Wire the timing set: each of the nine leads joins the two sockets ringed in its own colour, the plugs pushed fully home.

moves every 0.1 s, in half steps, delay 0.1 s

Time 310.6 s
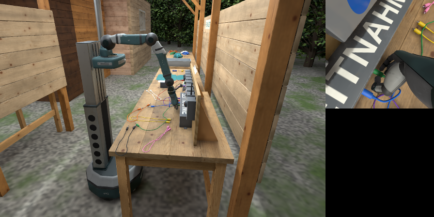C523 R533660637536574556492562422010t517529607i518565608m506543574e478523634

R461480490t500498500i500501500
R443470492500502500500
R433464500t500499500
R439446505
R451426507
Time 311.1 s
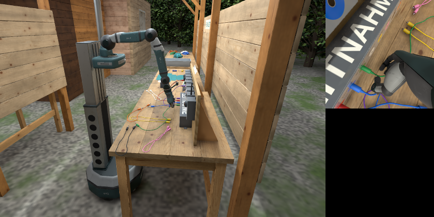C523 R521653636537574556491562422012t517528607i518566608m506543574e476510632

R461412505
R463414499500498500500t499494500i499506500
R456430480494486498500
R445456457487470491500t500496500
R436490430477456487500
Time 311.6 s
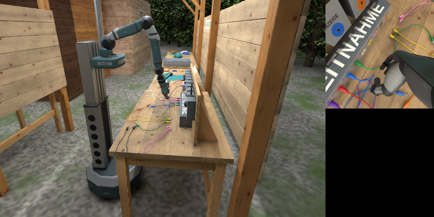C523 R510633633535575556498560420019t516523606i517571608m506543574e469491629

R431516412469446486500
R428530404462442488500
R428532404457442488500
R425532404453444493500
R425532404449446497500
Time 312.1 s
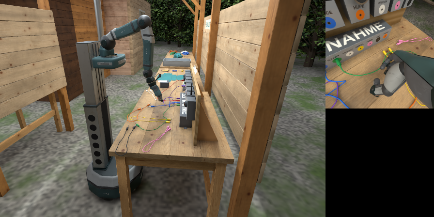C523 R489639608517590540548528417020t517523607i517572608m506543574e466497609

R425532404445448502500
R424534405444450506500
R424534405441452512500
R425534407437452516500
R425534407436454521500
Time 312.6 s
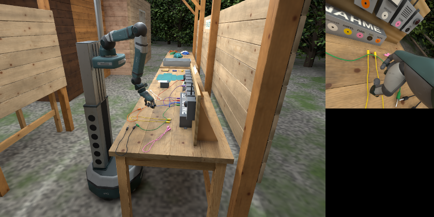C523 R472647585503600501578498437020t517523607i517572608m506543574e458510588

R424536408436458526500
R425536412438460531500
R433534419441466533500
R445528432452472530500
R459522450463482523500
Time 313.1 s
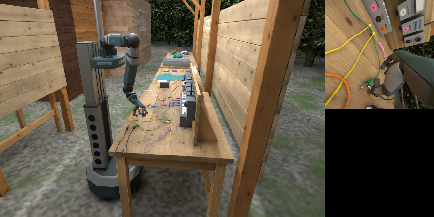C523 R453656560488583446596496473020t517523607i517572608m506543574e447527573

R474512472480490514500
hold
hold
hold
R504520514500496500500
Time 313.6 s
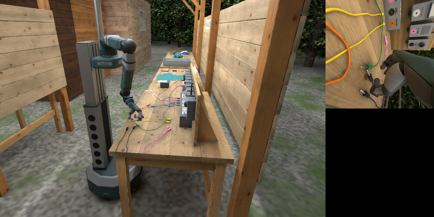C523 R449657556486577438597500477020t517523607i517572608m506543574e444530571

R507540525500494500500
R507546525500494500500
R507540517500496500500
R510530509500496500500
R519520503500496500500
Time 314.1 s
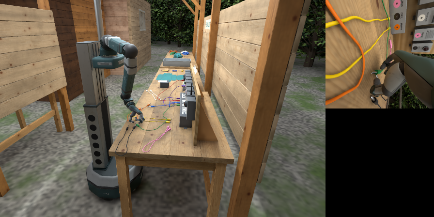C523 R451667561488577437598500482020t517523607i517572608m506543574e446540574

R530510500500494500500
R538504499500492500500
R541502499500492500500
R537498498500494500500t501504500i500496500
R520482496t501504499
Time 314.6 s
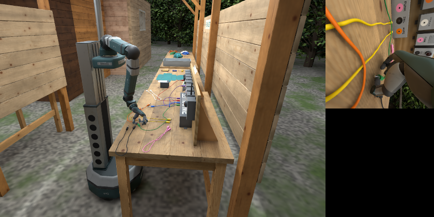C523 R460668561492577436599500488018t516523606i517570607m506543574e450540578

R504464490503504500500t501508498i501493498m500500497
R491458471507512498500t501511496i502490496
R487464451510518498500t500500501i500500501m500500501
R487470443510520498500t500498501i500500501m500500502
R488474447510518498500t500495502i499505502m500500502
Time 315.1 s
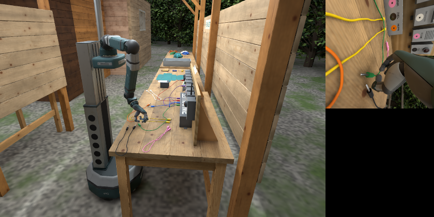C523 R458660552487580442597500478009t517530605i518564607m507543573e447528573

R491484468507512498500m500500501
hold
hold
hold
R487508521496496502500
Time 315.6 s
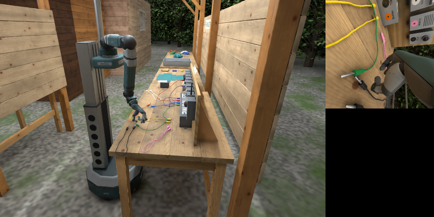C523 R457658548485582445596500472012t517528606i517567607m507543574e444525572

R474518541493492502500t500502500i500498500
R466524556490490502500t500500501i500500501
R466524556490490502500t500503499i500497499m500500499
R473526546493492502500t500499500i500499500m500500501
R482530529494494500500t500499500m500500501
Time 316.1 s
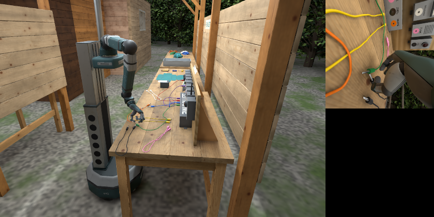C523 R451662559487578439598500479010t517529606i518565607m507543574e446536573

R491532513i500501501
R496530504
R500520500500500500500
hold
Rt500505501i500495501
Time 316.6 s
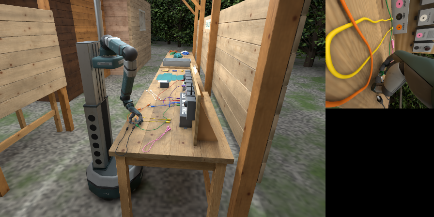C523 R449668562488577437598499480011t517528606i518565607m507543575e445542574

hold
hold
Rt501502500i501495500
Rt501502500i501494500
hold
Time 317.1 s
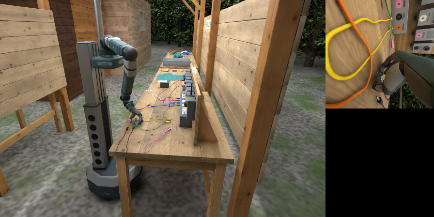C523 R449668562488577437598499480004t517533607i518561608m507543575e446542574

Rt501503500i501495500
Ri500499500
Rt501499499i500498499
Rt501503497i501494497m500500497
Rt502507495i502490495
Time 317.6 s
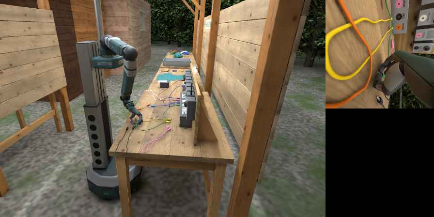C523 R449668562488577437598499480001t517535606i518559607m507543574e446542574

Rt502509495i502490495m500500497
Rt501508497i501492497m500500497
Ri501493498m500500497
Rm500500497
Rt501508497i501492497m500500497
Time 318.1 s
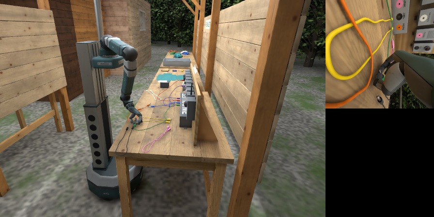C523 R449668562488577437598499480000t518538604i519554606m507543568e445542574

Rm500500497
R500504500m500500497
R518502500501496501500
R538502499501490501500i502491496m500501498
R552500498499488501500i501494498m500501498
R554498500500488500500t501508497i501493498
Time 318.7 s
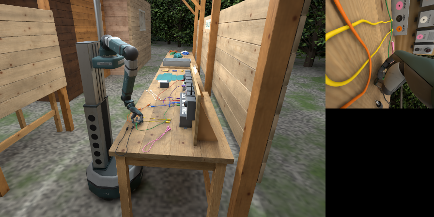C523 R454668562490577437599500484000t518540604i520551605m507544564e449541576

R551500500500490500500t501509496i501493497m500501499
R534500501500494500500t501510495i501492496
hold
Rt501510495
R500502500500500500500
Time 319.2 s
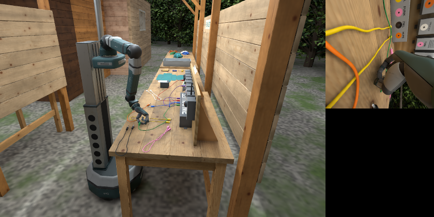C523 R463668562494577436600500490000t518540605i520550606m507545563e452539579

R500500500t500505497i500496498m500501498
Rt500500499i499500501
Rt500499500i500501501m500500501
Ri500501500m500498504
Rm500498505
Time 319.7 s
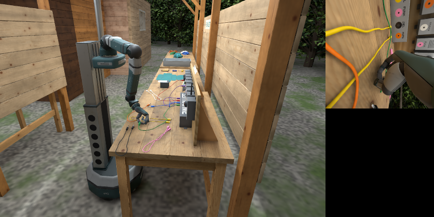C523 R463668562494577436600500490000t517539606i520551607m507545563e452539579

hold
R510494501500498500500t500499500i500501500m500500503
R521482503500494500500t500494501i499508501m500500504
R530474497t500489501i498514501m499500506
R529470488503498500500t500489502i498514501m499500506
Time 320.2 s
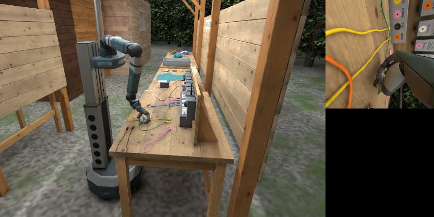C523 R466665562496577436600500493003t517533606i519559608m506544570e454536580

R521470470506506500500
R508472451508514499500t500498500i499503500m500500502
R502474443510516498500
R498478448508516499500t500500499
R498486466506510500500
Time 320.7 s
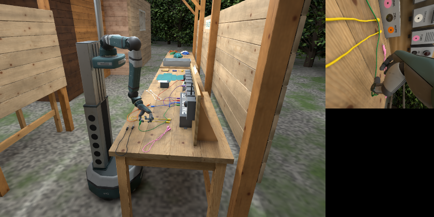C523 R469658550490581443598500482014t518527607i517568608m506544574e451525577

R498494485503506500500
hold
hold
R501502501t500499500i500501500
R501514508500498500500t500497500i500502500
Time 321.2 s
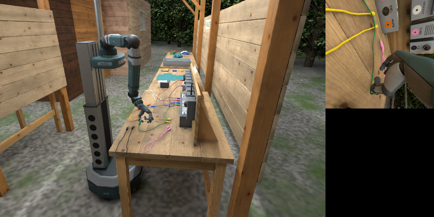C523 R468658549489582444598500481014t518527606i517568608m506544574e450524576

R501528517i500502499
R500536521500496500500t499498500
R499536526500496500500
R500528530500494500500
R501520535500494500500
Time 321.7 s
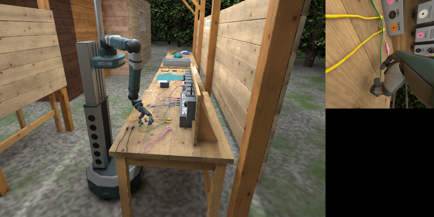C523 R468665555491582443599500484018t517524606i517570607m506544574e452532578

R500512540500492500500
R498504541500492500500
R500494540500492500500
R502484531500494500500
R502470515
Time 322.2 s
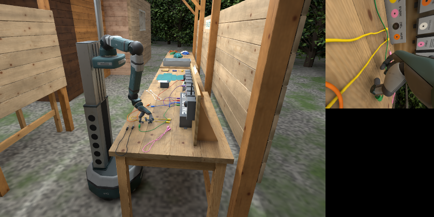C523 R469665565495582443600500491018t517524606i517570607m506544574e455533582

R502462504
R501472499
hold
R500500500
hold
R500496500t501505500i500495501
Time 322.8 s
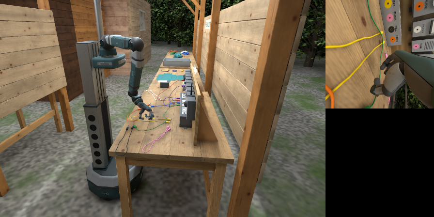C523 R469660565495582443600500491018t517524606i517570607m506544574e456528582

R497478497503506497500
R493460493508514491500i501495500
R482464481520536478500t500502500
R471482472532554464500
R464496468537566455500t500498500
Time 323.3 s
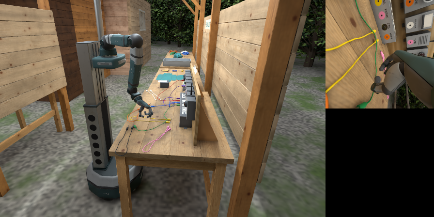C523 R466654563495588452596491473010t517529607i518564608m506544574e452522579

R463502467535568451500t500501499i500496499m500500499
R460504467534566450500t500502500i499499500m500500501
R460506467534566450500t500504499i500496499m500500499
R458506468532566448500t500501500i500501500m500500501
R456508469529566446500
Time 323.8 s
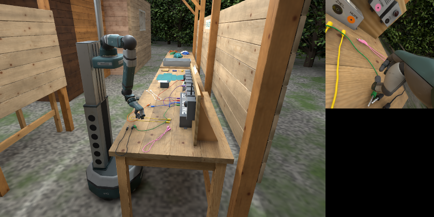C523 R457655555520596481549474417006t517531606i518561607m506543574e442526570

R454510470528564445500
R456510471526564443500
R456510471528562442500
R457510473525560442500
R463508478520550451500
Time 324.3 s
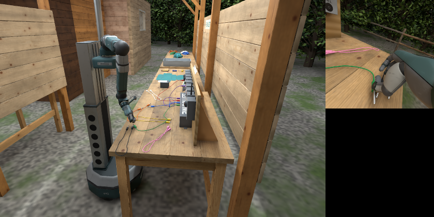C523 R449657549553583483491486401008t517531606i518563607m506543575e431535563

R471508485515538462500
R482504490509522478500
hold
hold
hold
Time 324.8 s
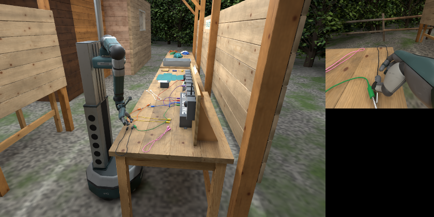C523 R444658546567571477466500406008t517531606i518563608m506543575e427538562

R504498498492488515500
R510498495485474532500
R517496493479460548500
R518496495476454557500
R519496493474450560500
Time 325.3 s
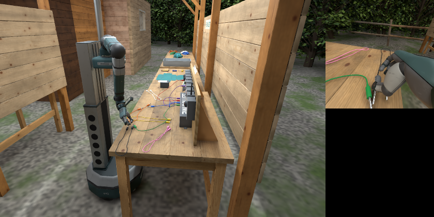C523 R446658545548585480494481402008t517531606i518563608m506543575e429534563

R521498495474448560500
R522498496472448558500
R521500497472446558500
R520502499471446557500
R518502497471446557500
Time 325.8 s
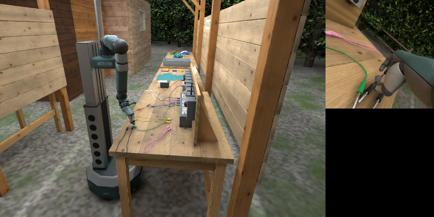C523 R449658543514595473545470416008t517531606i518563608m506543575e434529565

R517504499468446557500
R516506500468446557500
R517508502469446556500
R517510499469448553500
R514520499474458541500
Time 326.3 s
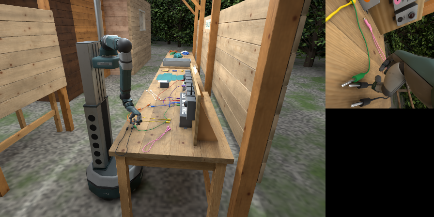C523 R452659542487584447589487457008t517531606i518563608m506543575e439530568

R510528501481470531500
R506532500491484516500
R503532500498494506500
R501530501
R501526501500500500500
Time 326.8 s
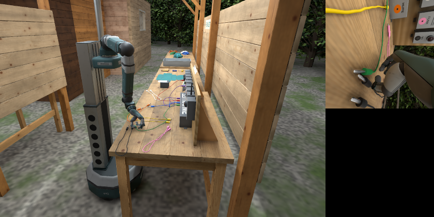C523 R454666541483574435597500475007t516531606i518563608m506543575e441537569

R500520503
Rt504504501i500495500
R501512501
Ri500495500
Rt506501501i501495500
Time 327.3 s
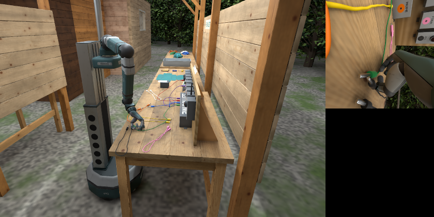C523 R454668540483574435597501476000t512536605i518560608m506543575e440538569

Ri501495500
Rt505501501i500495500
Rt505497501i500495500
Ri501495500
Rt505500500i501498499
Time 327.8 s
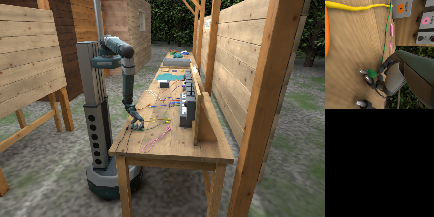C523 R454667541483574435597501476000t513536606i519555609m506543575e441538570

Rt505505499i501496497m500500498
Rt505510496i501492494m500500497
Rt506511495i502490494m500500497
Rt505509496m500500497
Rm500500497
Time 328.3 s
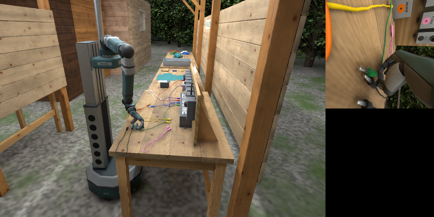C523 R454668541483574435597501476000t514542604i519551606m506543571e440538570

Rt505508496i502491495m500500497
R506494505500498497500t505508496i502491495m500500497
R515476510t505509496m500500497
R522460511500496497500m500500497
R521454513501496499500m500500497
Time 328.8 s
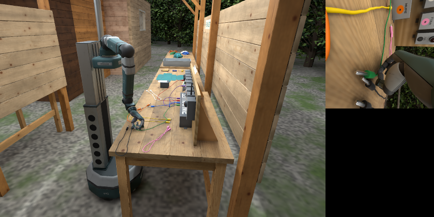C523 R456664542485575435597500477000t514542605i519550607m506544566e442534570

R518446516505498497500t505510495i502490494m500500497
R517436523511502497500m500501498
R514436526514504496500
R510442525515504498500t505511494m500501499
R507462517t505510495i502491494
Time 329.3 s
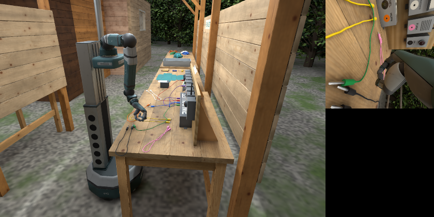C523 R460649548486581443597500476000t514541605i520550607m506545563e445516574

R503482508504502498500t504505498i501496497m500501498
Rt503501500i500500499m500501498
Rt503500500m500500501
R500502500i501500499m500499504
R511506499510506495500t502498500i500502500m500499505
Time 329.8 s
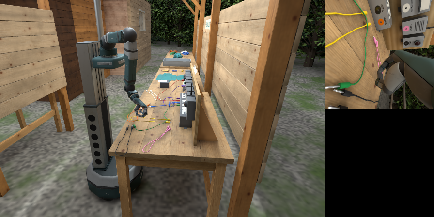C523 R461647549486582444597500476000t515541605i519551608m506545562e446514574

R530514500522518487500t501492501i499509500m500499507
R549522498536530478500t501487501i498514501m500498508
R561528503544540475500t500488501i498513500m500499507
R567530503548544473500
R568532504547548475500t500498500m500501502
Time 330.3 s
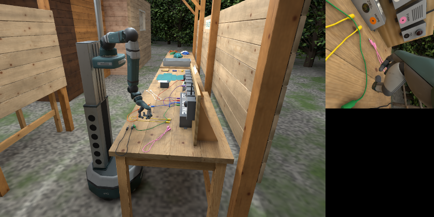C523 R471652550490595471588495453011t517528606i518566608m506543573e449515577

R560528505540542479500i499500500
R547522504530534484500i500499500
R529512504519522490500
R511506502
R503502500501502499500
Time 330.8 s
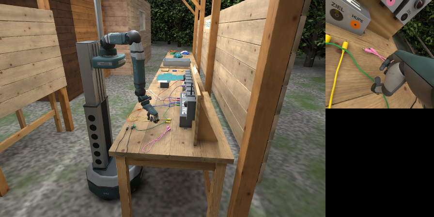C523 R483658552500600500570500428013t517527606i518567608m506544574e452518579

R500500500
Rt501502500i500498500
R508514509500498500500t501502499i500498499
R518534522500494500500t501501500i500499500
R521544521500492500500t500502499i500498499
